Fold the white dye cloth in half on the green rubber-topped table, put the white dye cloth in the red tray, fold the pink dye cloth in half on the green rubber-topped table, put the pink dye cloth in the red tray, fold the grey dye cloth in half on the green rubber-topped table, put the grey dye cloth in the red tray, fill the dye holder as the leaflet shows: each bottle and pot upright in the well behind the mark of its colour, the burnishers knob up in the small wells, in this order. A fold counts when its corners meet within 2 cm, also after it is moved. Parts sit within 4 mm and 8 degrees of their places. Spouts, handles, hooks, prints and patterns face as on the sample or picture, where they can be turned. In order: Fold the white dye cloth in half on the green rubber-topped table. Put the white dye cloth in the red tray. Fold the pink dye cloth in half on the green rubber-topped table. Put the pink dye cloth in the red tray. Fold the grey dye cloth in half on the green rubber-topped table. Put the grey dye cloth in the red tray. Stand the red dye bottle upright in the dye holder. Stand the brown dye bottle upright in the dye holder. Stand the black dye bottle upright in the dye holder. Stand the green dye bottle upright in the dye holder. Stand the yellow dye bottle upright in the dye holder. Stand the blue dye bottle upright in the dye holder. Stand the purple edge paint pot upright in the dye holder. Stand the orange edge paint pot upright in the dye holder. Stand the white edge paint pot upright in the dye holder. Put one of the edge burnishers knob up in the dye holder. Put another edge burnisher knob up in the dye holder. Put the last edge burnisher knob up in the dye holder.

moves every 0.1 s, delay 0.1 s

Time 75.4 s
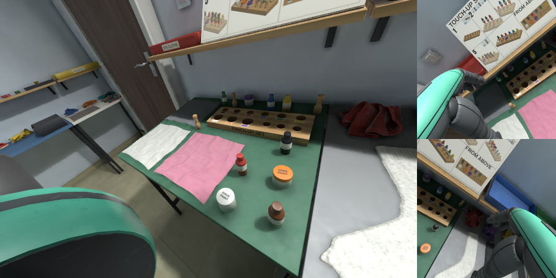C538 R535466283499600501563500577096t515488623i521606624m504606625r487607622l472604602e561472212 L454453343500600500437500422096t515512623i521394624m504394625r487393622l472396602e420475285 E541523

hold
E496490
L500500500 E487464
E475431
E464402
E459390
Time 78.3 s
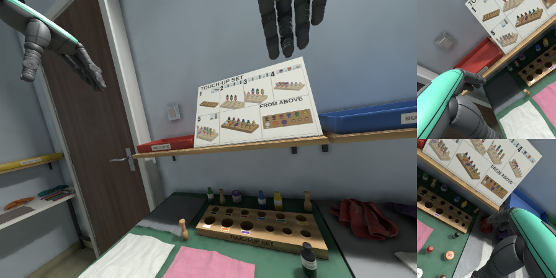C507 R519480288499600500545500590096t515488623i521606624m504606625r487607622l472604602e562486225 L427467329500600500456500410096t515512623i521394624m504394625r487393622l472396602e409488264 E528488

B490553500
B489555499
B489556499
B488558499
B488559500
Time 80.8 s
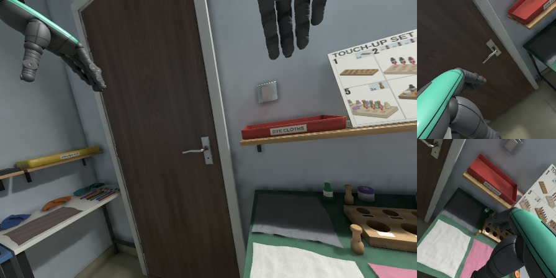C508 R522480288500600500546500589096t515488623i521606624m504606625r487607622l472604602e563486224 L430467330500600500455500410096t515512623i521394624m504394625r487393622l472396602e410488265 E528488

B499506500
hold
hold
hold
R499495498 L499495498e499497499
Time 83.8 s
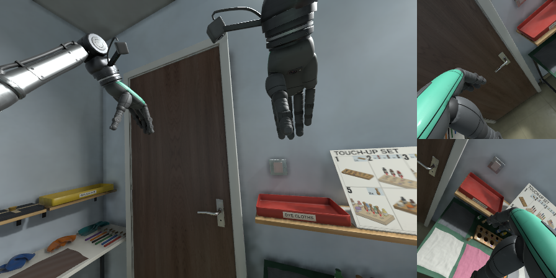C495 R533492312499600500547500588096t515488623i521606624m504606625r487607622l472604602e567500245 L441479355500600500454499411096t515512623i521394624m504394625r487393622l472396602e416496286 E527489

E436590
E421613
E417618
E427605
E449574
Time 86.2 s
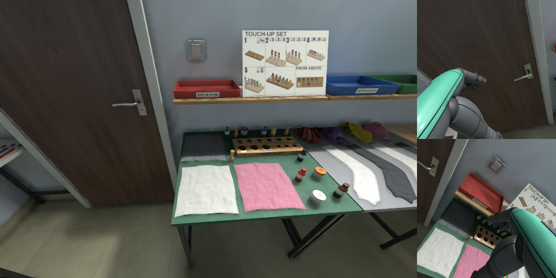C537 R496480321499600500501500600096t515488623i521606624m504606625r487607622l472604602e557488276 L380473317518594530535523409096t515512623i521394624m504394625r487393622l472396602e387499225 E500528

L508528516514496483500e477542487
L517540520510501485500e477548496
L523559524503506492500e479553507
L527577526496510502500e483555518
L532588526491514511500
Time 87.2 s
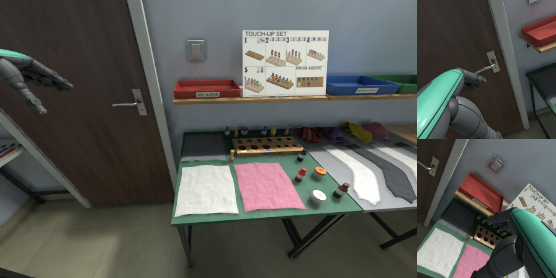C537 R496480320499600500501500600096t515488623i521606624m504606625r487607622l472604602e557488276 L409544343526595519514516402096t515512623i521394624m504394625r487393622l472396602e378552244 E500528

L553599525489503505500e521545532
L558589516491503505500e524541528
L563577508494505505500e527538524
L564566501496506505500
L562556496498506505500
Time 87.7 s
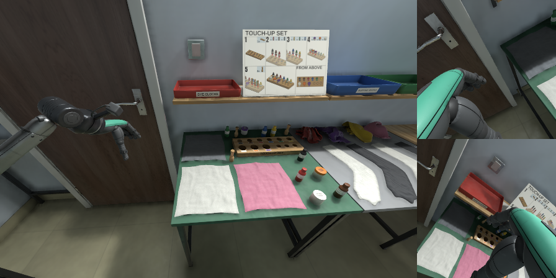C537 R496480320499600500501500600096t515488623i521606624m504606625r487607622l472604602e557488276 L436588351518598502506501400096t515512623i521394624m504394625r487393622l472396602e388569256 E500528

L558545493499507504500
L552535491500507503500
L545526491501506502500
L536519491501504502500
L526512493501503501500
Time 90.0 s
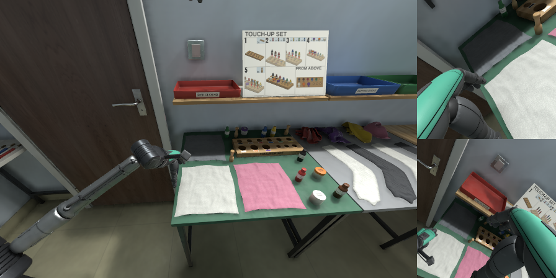C537 R497489330497600498498502600096t515488623i521606624m504606625r487607622l472604602e560494283 L473615346510599499490500401096t515512623i521394624m504394625r487393622l472396602e404585264 E500528

R507538533499498503500e514531521
R509544534498497503500e516536521
R511550536498497503500e517541520
R512556535499497503500e520547518
R512562533499498504500e520550515
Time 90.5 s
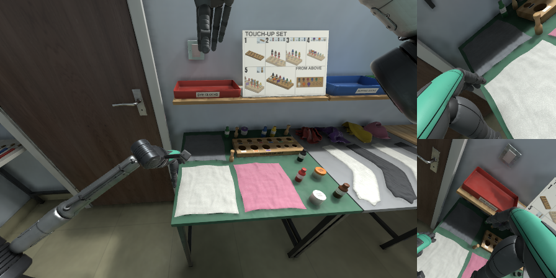C537 R502513348492600495493505600096t515488623i521606624m504606625r487607622l472604602e568514293 L473615346510599499490500401096t515512623i521394624m504394625r487393622l472396602e404586264 E500528

R513564530500498504500e521552511
R515570526500498503500e521555507
R516571521500498503500e520557502
R517573515e520558496
R518573510500499502500e520556491
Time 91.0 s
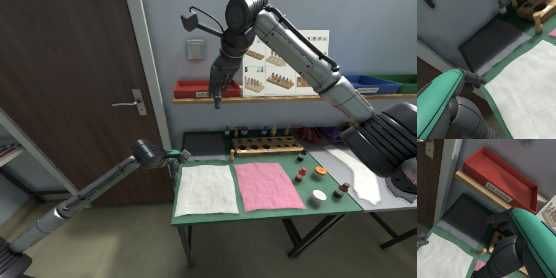C537 R510550361487599494489505599096t515488623i521606624m504606625r487607622l472604602e579543296 L473614346510599499490500401096t515512623i521394624m504394625r487393622l472396602e404585264 E500528

R518572504501499501500e521553485
R518569499501498501500e520550481
R518565494501498500500e519546478
R517561490501499500500e518542475
R516556487501499499500e516537474
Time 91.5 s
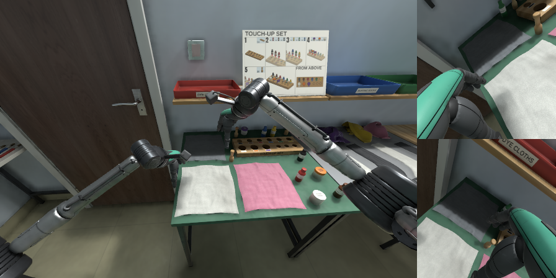C537 R519586360486599496487503599096t515488623i521606624m504606625r487607622l472604602e589569285 L473615346510599499490500401096t515512623i521394624m504394625r487393622l472396602e404585264 E500528

R514550485501498499500e515531473
R513544483501498499500e513526474
R512537483501499498500e512521476
R510531484501499498500e510517479
R507525487501498499500e508513482
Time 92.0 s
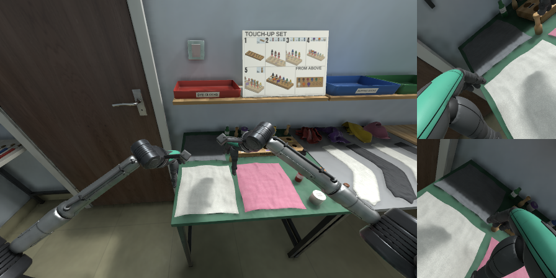C537 R526607353488599497484501599096t515488623i521606624m504606625r487607622l472604602e595581275 L473615346510599499490500401096t515512623i521394624m504394625r487393622l472396602e404585264 E500528

R506519489e506510485
R504513491501499499500
R502507495
R501502498
hold
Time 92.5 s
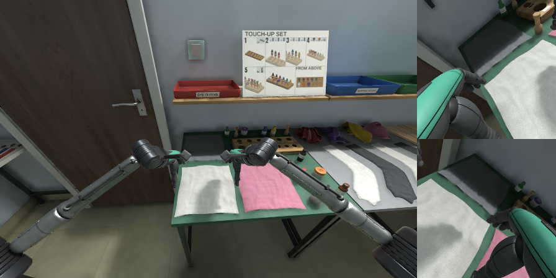C537 R528614348490599499482500598096t515488623i521606624m504606625r487607622l472604602e598585268 L473614346510599499490500401096t515512623i521394624m504394625r487393622l472396602e404585264 E500528

R500500500
hold
Rt500501500i500499500m500498500r500498500l500499501 Lt500499500i500501500m500502500r500502500l500501501
R499501500t500505501i500497501 L500502500t500495501i500503501
R499504500t500501500i500499500 L501504500500499500500t500499500i500501500
R499507500500501500500t500502501i500498501m500498500r500498500l500499501 L501506500t500499501i500502501m500502500r500502500l500501501
R499507500t500503501i500496501m500498500l500499500 L501507500500499500500t500497501i500504501m500502500r500502500l500501500
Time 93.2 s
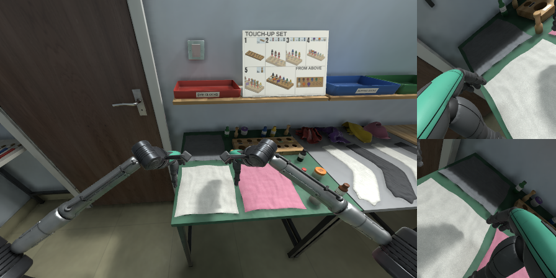C537 R528616348490599498482500598096t515491624i521604625m504605625r488605622l472603603e598585267 L473616346510599499491500400096t515509624i521396625m504396625r488395622l472397603e404586264 E500528

R499508500500501500500t500505501i500497501m500499500r500496500l500497502 L501508500500499500500t500495501i500503501m500501500r500504500l500503502
R499509500500501499500t500512502i500494501m500498500r500494500l500496502 L501508500500498500500t500487502i500506501m500502500r500506500l500504502
R499510500t500503500i500497500m500496500r500496500 L502509500t500497500i500503500m500504500r500504500
R498510500500501500500t500503499i500497499m500493500r500495500l500497501 L502511500500499500500t500499500i500503500m500505500r500505500l500503501
R498511500500502500500t500500499i500498499m500495500r500495500l500499501 L502512500500498501500i500502499m500505500r500505500l500501501
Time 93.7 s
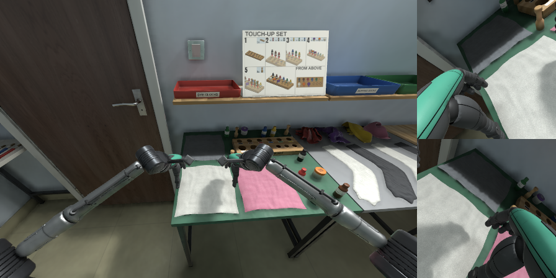C537 R527621348490600499484500599084t515499625i521597626m504599625r488598622l472598606e597587267 L474621346510599499493500400086t515503625i521403626m504400625r488402622l472402606e406588263 E500528

R498512500t500503499i500497499m500495500r500495500l500498501 L502512500t500499499i500505499m500507500r500505500l500502501
R498512500500502500500t500505500i500495500m500495500r500495500l500495502 L502512501500498500500t500494499i500503499m500505500r500505500l500505502
R499512500t500505500i500494500m500493500r500495500l501493503 L502512501t500493499i500505500m500506500r500505500l500507503
R498512500500501499500t500506500i500494500r500495500l500493502 L502512500501498500500t500495500i500506500m500505500r500505500l500507502
R498512500500501499500t500505500i500494500m500495500r500495500l500494501 L502512500t500496500i500506500m500505500r500505500l501507501e501502500
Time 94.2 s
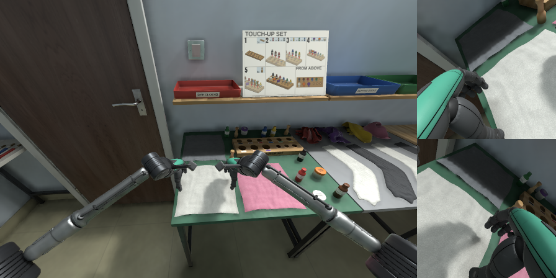C537 R526628349491600499487500599070t515505624i521589625m504590625r488590622l472590609e595590266 L475628346510600500496500400072t515496625i521410625m504409625r488410622l472409609e408590262 E500528

R499510500500502500500t500505500i500494500m500495500r500495500l500495501 L502511500500499501500t500496500i500506500m500505500r500505500e501501500
R499509500t500505500i500494500m500495500r500495500l500496500 L501509501500499501500i500506500m500505500r500505500l500504500
R499507500500501500500t500505500i500495500m500495500r500495500 L501508500500498500500t500496500i500505500m500505500r500505500
R499508500t500505500i500495500m500495500r500495500l500496500 L501508499t500496500i500505500m500505500r500505500l500503500
R499507500i500497500m500495500 L501506500t500496500m500505500
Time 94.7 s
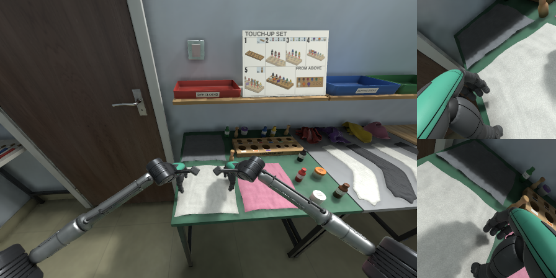C537 R526632349491600499489500599056t515511624i521582625m504584625r488583622l472584609e594591265 L475632346509600500499500400060t515492625i521418625m504416625r488417622l472416609e409591262 E500528

R499506500500501500500t500508500i500496500m500498500 L501505500500499500500t500496500m500504500
Rt500501500i500499500m500499500 L501503500t500499500m500501500
R500501500m500499500 Lt500490499i500506500m500502500
Ri500501500 L500500500t499499500i501500500m500501500
Lt500494500i500502500m500502500
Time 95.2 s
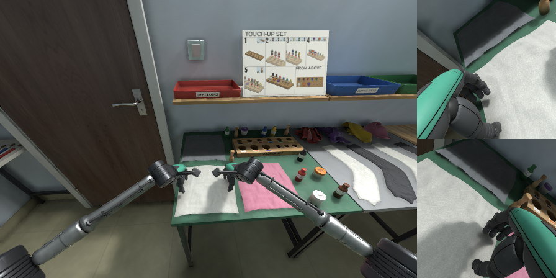C537 R525634349491600499490501600049t515515624i521579625m504580625r488580622l472582609e593592265 L476634346509600500500500400046t515483624i521424625m504421625r488420622l473418609e410592262 E500528

Lt500503500i500497500m499500500
R500502499 L500502500m500499500
R499505499501500500500 L500506500m500499500
R499508499 L500509500501500500500t500501500
R500509500501500500500 L500509500
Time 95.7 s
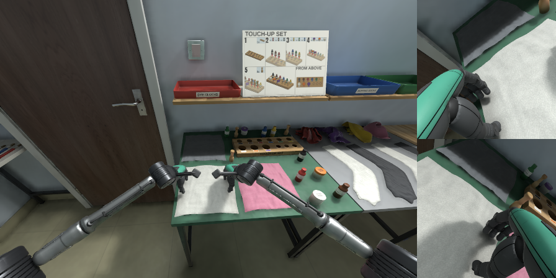C537 R525636349491600499490500600050t515514624i521579625m504580625r488580622l472582609e593592264 L476636346509600500500500400050t515486624i521421625m504420625r488420622l473418609e410592262 E500528

R500508500502500499500 L500509500501501500500
R500504500 L500508501
L500505501501500500500
R500500500 L500503500
R500502500
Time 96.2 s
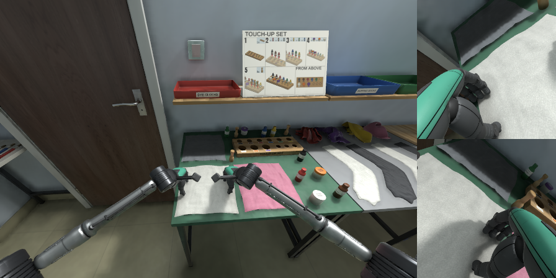C537 R525639349492600501490498599050t515514624i521579625m504580625r488580622l472582609e593593263 L476639347509600502499502400051t515487624i521421625m504421625r488420622l473418609e410593261 E500528

Lt500499500
R500502500
R500503500
Lt500499500
Lt500498500
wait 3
R500502500
hold
R500503500 Lt501498501
Lm500499501
Rt500501500
hold
Lt501498500
Rm499499501 L500503500
Rt499501501
Rt500503500i500498500m500498500r500498500l500498500 Lt501497499i500502500m500502499r500502500l500502500
Rt501509500i500496500r500493500l500494500 Lt501492499i500503500r500507500l500507500
R501503500t501519497i500491499m501495499 Lt501484497i500507499m500505499
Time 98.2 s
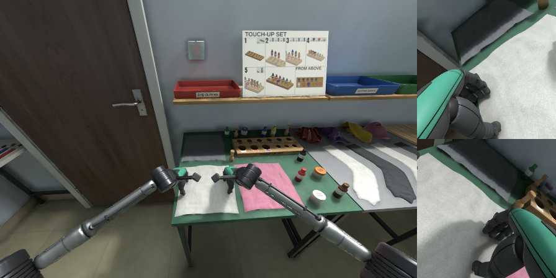C537 R525639349492600502490498599050t515514625i521579625m504579626r488580622l472581609e592593264 L476639347509600502499502400050t515486625i521421625m504421626r488420622l473418609e410593261 E500528

Rt502525495i500489499m500493499l500496500 Lt502477496i500510499m500506499
Rt502524494i500489498m500492498r500496500l500496500 Lt502477495i500510498m500507499r500503500l500503500
R500502500t499490502i500505501m500499501r500502500l500502500 Lt501487497i500508499m500507499r500505500l500504500
Rm500501501 L500503499t499516503i500494501m500499501r500498500l500497500
R500499499500500500500 L500499499500500500500i500491502r500496500
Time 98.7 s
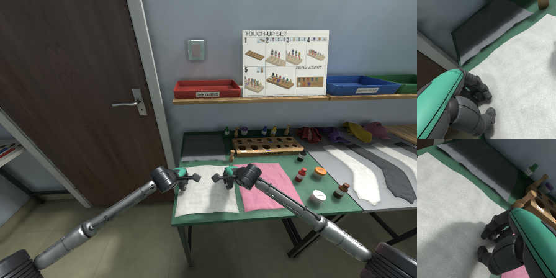C537 R525639349492600502490498599026t516531623i521570625m504574624r488574622l472576609e592593263 L476640347509600502499502400016t517462620i521434624m504427624r488429622l473427609e410593260 E500528

R500500500t500491501m500502501 Lm500496502
Rt500493501 Lt499508501
Rt500493500 Lt499504501
Lt499504501
Ri500499500m500499500r500499500l500499500 L500501500t499502500i500501500m500500501r500501500l500501500
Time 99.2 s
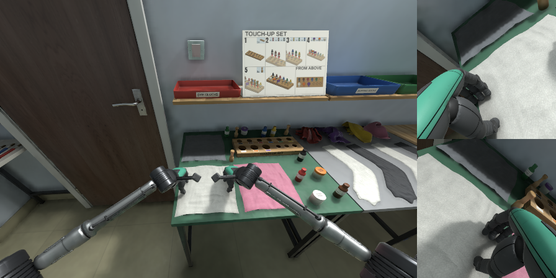C537 R525639349492600502490498599039t515521624i521575625m504575625r488576622l472578609e592593263 L476639347509600502499502400041t515481624i521425625m504425625r488424622l473422609e410593260 E500528

R500502499 L500502500m500501500
R500503500t500503500i500498500r500495500l500496500 L500503500
Rt501510499i500495499m500497499r500495500l500495500
R500504499t501516498i500493499m500496499 L500504500
Rr500498500l500497500 Lt500501501
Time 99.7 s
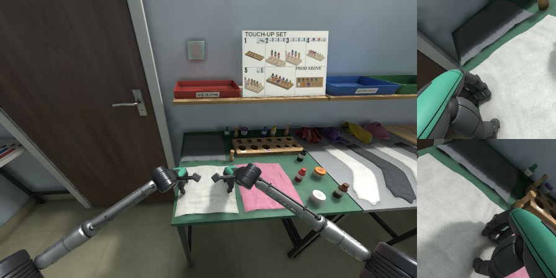C537 R525639349492600501490498599037t515520624i521570625m504573625r488571622l472573609e592593264 L476639347509600503499503400041t515482624i521426625m504425625r488425622l473423609e411593261 E500528

Rt501512498r500498500l500497500
R500503503t501506499m500498500r500496500l500496500 L500505500
Rt500500501r500496500l501496500 Lt500501500
Rt500499501i500501501m500499501
R500503501t500498501r500498500
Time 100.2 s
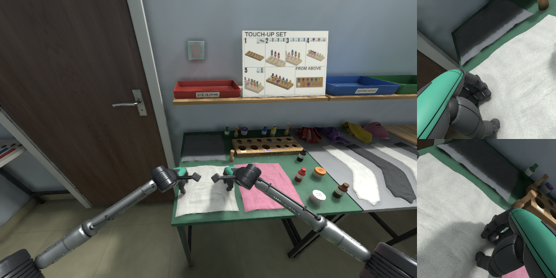C537 R525639349492600502490498599026t516528624i521569625m504570625r488565622l473567609e592593264 L476639348509600502499502400041t515482624i521426625m504426625r488425622l473423609e411593261 E500528

Rm500499500r500498500l500498500 L500504500t499500500
R500504500i500499500m500499501r500498500
hold
Rt500502500i500498499m500498500l500499500 Lt500497500i500503500m500503500r500503500l500503500
Rt501515496i500491498m500495499r500499500 Lt500495500i500505500m500505500r500505500l500505500
Rt503529489i500484495m500491497l500499500 L500505500i500505500r500505500l500505500
Rt504537483i499481493m500487496 Li500505500m500506500r500505500l500505500
Rt503527486i499486494m500488496r500498500l500498500 Lt500499500i500505500m500506500r500505500l500505500
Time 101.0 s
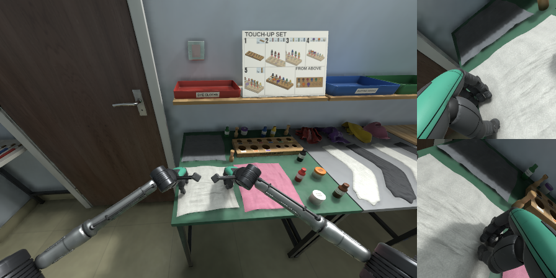C537 R525639349492600502490497599001t517545619i521559623m504562623r488563622l472565609e592594264 L476639347509600502499502400036t515481625i521431626m504428626r488431622l472429609e411593261 E500528

Rt502521489i499485495m500492498r500497500l500497500 L500504500i500505500m500506500r500505500l500505500
Ri500483494m500494499r500496500l500496500 Li500506500m500501500r500505500l500505500
R501503500t503520489i500482494m501494499r500495500l500496500 Li500506500m500501499r500505500l500505500
R501504500t503522488i500480493m501492498r500494500l500496500 L500505498i500506500m500500499r500505500l500505500
Ri499480492r500492498 Li500506500r500505500l500505500
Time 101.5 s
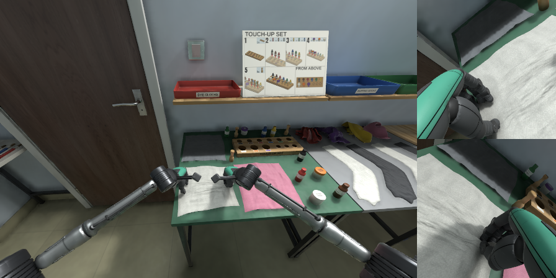C537 R525639349492600502490497599000t518547619i521560624m504558623r488561622l472561609e592594263 L476639347509600503499503400032t515481625i521439626m504430626r488438622l472436609e411593261 E500528

Rt502523487i499479492m500492497l500497500 Li500506500r500505500l500505500
Rt502524486i499478491m500491497r501494497l500497500 Li500506500r500505500l500505500
Rr500497499 Li500506500r500505500l500505500
Rt502525486m500490496 Li500506499r500505500l500505500
Ri490486494m500490496r500499500l500498500 Li500507498r500505500l500505500
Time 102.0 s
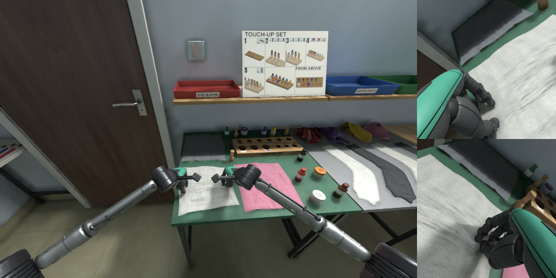C537 R525639349492600502490497599000t517549619i529554624m504557624r488553620l472556609e592594264 L476639347509600502499502400026t515480624i521448626m504430625r488446622l472444609e411593261 E500528

R501504500t503524486i490485494r500498500 Lt501482497i499509497m500504499r500499500l501499500
Rt504524486i492483493m501489496 Lt503467490i498514493m500509497
R502504501t505523486i498479490l501499500 Lt505456482i498519490m500512496r500498500l500498500
Ri500478490m502488495r500498499l501499500 Lt504466484i497516491m500512497r500502500l500502500
Rt506524486l500498500 Lt505472486r500503500l500503500
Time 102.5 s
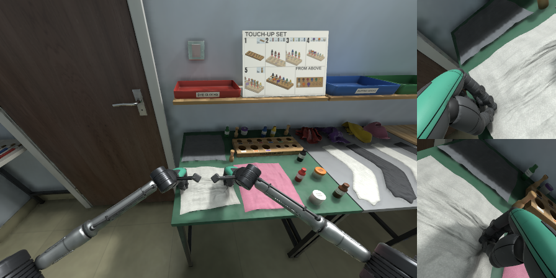C537 R525639349492600502490497599000t514551619i522556625m504557625r488552620l472554609e592594264 L476640347509600502499502400000t513457619i522455624m504439622r488446621l472444609e411593261 E500528

R500500501500500500500 L500500501t507480490i497518490m501505500r500504500l500505500
Rt505524485 Lt507481491m501506499r500506500l500505500
R500501501t505524485 Lt508481490m501507499
Ri498477489m500487494 Lt508480489m500507497
L500501499t508480488m500508497
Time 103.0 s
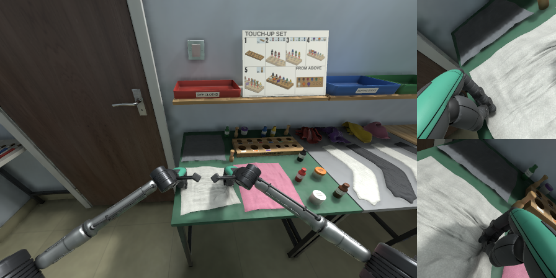C537 R525639349492600502490497599000t515551619i521556625m504557625r488551619l472552609e592593263 L476640347509600502499502400000t511450618i520458623m505444623r488452622l472450609e411593261 E500528

Lt508479488
Rt506525484l500499500
Ri497480490m502487494
hold
hold
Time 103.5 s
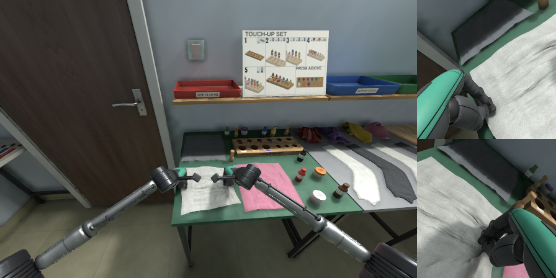C537 R525639349492600502490497599000t514551619i522553625m504556625r488550619l472552609e592593263 L476640347509600502499502400000t511450618i520458623m504444624r488452622l472451609e411593261 E500528

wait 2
L500498500t508481490
L500496500t506490496i499507496m500505498r500497500l500497500
L501494500t505505503i501492501m500500501r500492500l499492500
L501493500t504513506i501486503m500499501l500491500
L501494500t504517506i501487502m500496501r500489500l500490500
L501495501t504514505i500488502m500498500r500494500l500494500
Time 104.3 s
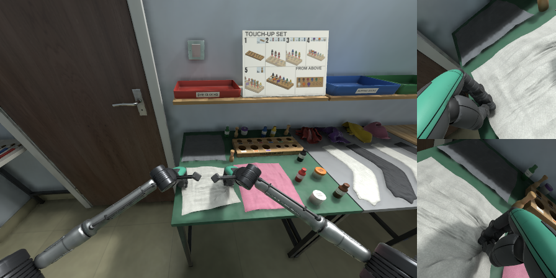C537 R525639349492600502490497599000t514551619i522553625m504556625r488550619l472551609e592593263 L476638347509600502499502400000t511453620i521451623m504443625r488445622l472443609e410593261 E500528

L501496500t503512502i500489501m500495500r500492500l500493500
L501496500t500503500i499495500m500499500r500498500l500498500
Lt500507500i500492500m500494500r500493500l501493500
L501498500500499501500t500503500i500497500m500497500r500498500l501497500
L504499499500498502500t500508500i500493500m500492500r500493500l500492500
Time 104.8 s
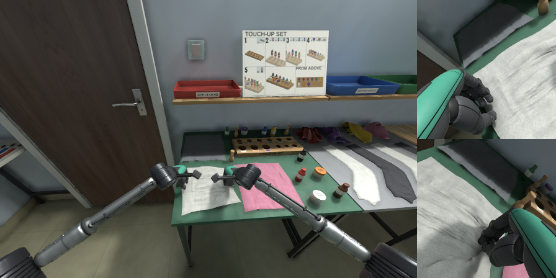C537 R525639349492600502490497599000t514551619i522553625m504556625r488550619l472551609e592593263 L477636347509600502499502400018t515469624i521437625m504437625r488436622l472434609e411593262 E500528

L506499499501497502500t500503500i500498500m500497500r500498500l500498500
L506499499501497502500t500507500i500493500m500493500r500493500l500493500
L505499499500497501500t500503500i500497500m500498500r500497500l500498500
L503500500500498501500t500508500i500492500m500493500r500492500l500493500
L502502500t500511500i500489500m500489500r500489500l500489500
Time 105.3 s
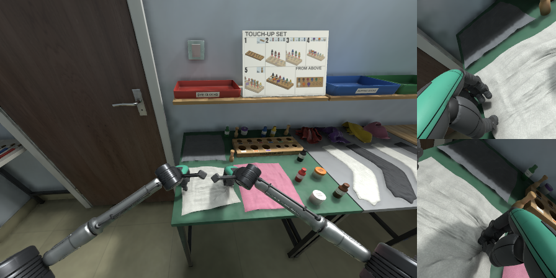C537 R525639349492600502490497599000t514551619i522553625m504556625r488550619l472551609e592593263 L479635347506600503504503400032t515476624i521430625m504430625r488429622l472427609e413594263 E500528

L500503500t500516500i500485500m500484500r500486500l500484500
L500504500t500517500i500483500m500483500r500485500l501486499
L500506500r500488500
L500506500i500494500l500495498
L500504500
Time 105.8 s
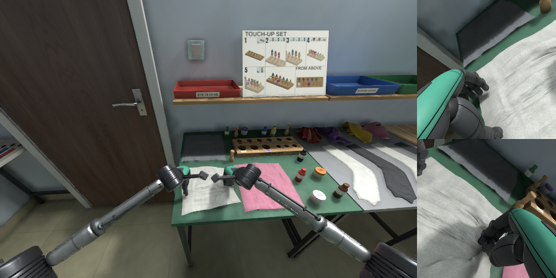C537 R525639349492600502490497599000t514551619i522553625m504556625r488550619l472551609e592593263 L479637347505600504504503400071t515496624i521410625m504410625r488411622l473409609e414595262 E500528

hold
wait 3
L500500500
L500502500
L500503500
L500504500
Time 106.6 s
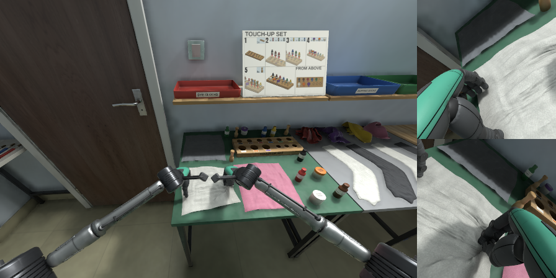C537 R525639349492600502490497599000t514551619i522553625m504556625r488550619l472551609e592593263 L479638347505600504504503400075t515498624i521408625m504408625r488408622l473409608e414595262 E500528

L500504500
L501504500
L501504500
L500505500
Lt502500500
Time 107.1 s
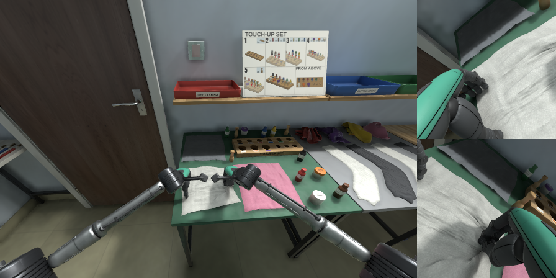C537 R525639349492600502490497599000t514551619i522553625m504557625r488550619l472551609e592593264 L479639347505600503504503400075t514499624i521408625m504408625r488408622l473409608e415595262 E500528

L500504500t502499501
hold
Lt502499501
L500504499
Lt503499500
hold
Lt503499500
hold
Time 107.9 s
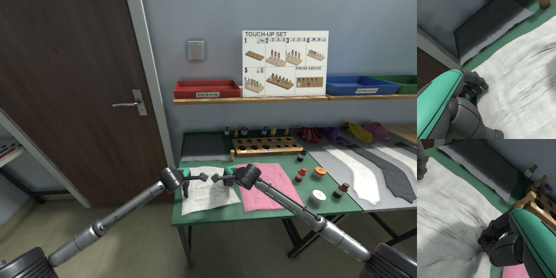C537 R525639349492600502490497599000t514551619i522553625m504557625r488550619l472551609e592593264 L479639347505600503504503400075t514498625i521408625m504408625r488408622l473409608e415595262 E500528

Lt503498501
hold
hold
L500504500499499500500t504498500
L500504500498499500500
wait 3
L501504500t501499500m500500501
hold
hold
Lt500499501m500499501
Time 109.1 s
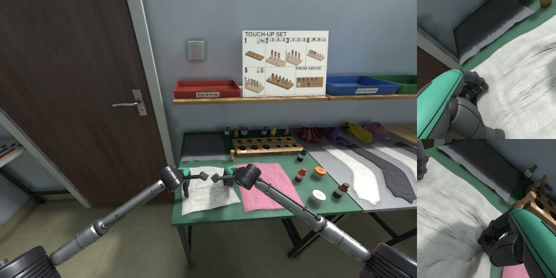C537 R525639349492600502490497599000t514551619i522553625m504557625r488550619l472551609e592593264 L479640347505600502505501400075t516498624i521408625m504409625r488408622l473408608e415595263 E500528

hold
L500505499m501498501
L500505499t500499500
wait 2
Lt499497499i500506500m500505500r500504500l500506501
Ll500506501
Lt499495500i500506500r500504500l500504500
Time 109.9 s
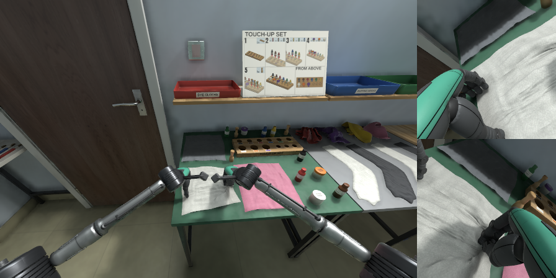C537 R525639349492600502490497599000t514551619i522553625m504557625r488550619l472551609e592594264 L479640347505600502505502400074t516498625i521409625m504409625r488408622l473410609e415595263 E500528

Lt499493500i500506500m500505500r500504500l499499499
Li500506500r500504500l499497498
Li500505500m500501500r500504500l499496498
Lt500493500i500505500r500505500l499492498
Lt500493500i500505500r500505500
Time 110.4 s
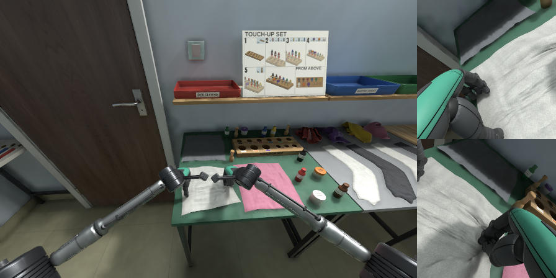C537 R525639349492600502490497599000t514551619i522553625m504557625r488550619l472551609e592593264 L479640347505600502505502400066t515496624i521420625m504409625r488416622l474417611e415595263 E500528

L500504499t500492500i500505500m500501500r500505500
Lt500497500i500505500r500505500
Li500505500m501501500r500505500
Li500504500r500505500
Li500504500r500506500
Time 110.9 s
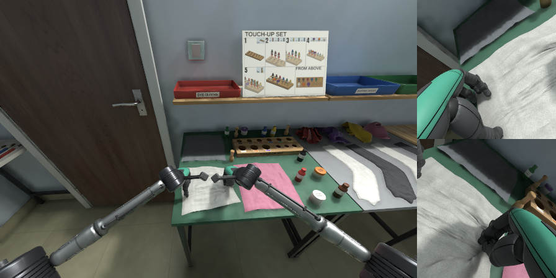C537 R525639349492600502490497599000t514551619i522553625m504557625r488550619l472551609e592593264 L479640347505600502505501400062t515494624i521427625m504408625r488423622l472410609e415595263 E500528

L500505500i500504500m500501501r500506500
Li500504500r500506500
Li500504500r500506500
L500504499i500504500r500506500
Li500504500r500506500
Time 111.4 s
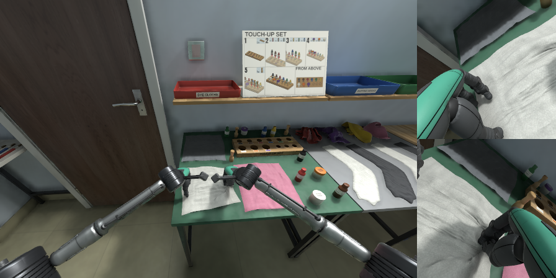C537 R525639349492600502490497599000t514551619i522553625m504557625r488550619l472551609e592594264 L479640347505600502505502400059t515495624i521434625m504409625r488432622l472410609e415595263 E500528

Li500504500r500506500
L500505500i500504500r500506500
Li500505500r500506500
Li500505500r500506500
L500504499i500505500r500506499
